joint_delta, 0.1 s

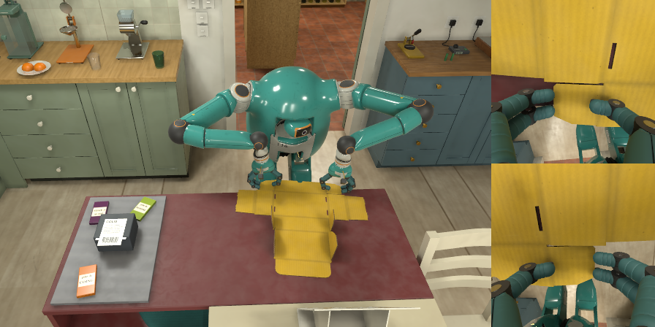R joints 86 69 -67 137 -95 78 4, 346 -132 1, 2 17 -99, -13 -98 -17, 47, tips 0 -31 130, 12 32 131, -12 33 131. L joints 111 67 -94 127 -88 69 -15, 383 147 0, 0 -4 -100, -13 -99 4, 42, tips 0 29 128, 12 -31 130, -12 -31 130. Torso joints 434. Base. Camera 1515 -277 1113, -76 4 -64, 5 100 0

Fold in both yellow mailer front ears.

R459559535522505419459497t500500500i500497500m500497499 L495498498498497494499503t500503503i500501502m500501502 B500500500
